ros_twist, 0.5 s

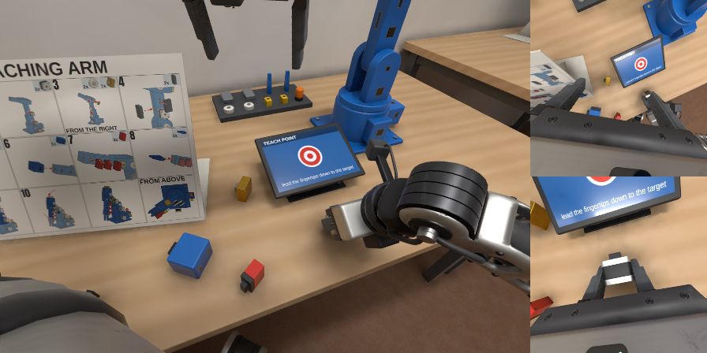R 393 15 38, 37 34 -86, 68 -74 0, 42. L 410 192 292, 31 3 -95, 13 -99 1, 110. Base. Head 25 45. Camera 114 35 395, 64 30 -71, 42 -91 0

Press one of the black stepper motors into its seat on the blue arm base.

right_twist: {linear: {x: 0.196, y: -0.115, z: 0.025}, angular: {x: -0.05, y: -0.04, z: -0.07}}
right_gripper: {position: 0.030}
left_twist: {linear: {x: 0.000, y: 0.000, z: 0.000}, angular: {x: 0.00, y: 0.00, z: 0.00}}
left_gripper: {position: 0.110}
cmd_vel: {linear: {x: 0.000, y: 0.000}, angular: {z: 0.000}}
head: {pan: 0.00, tilt: 0.00}
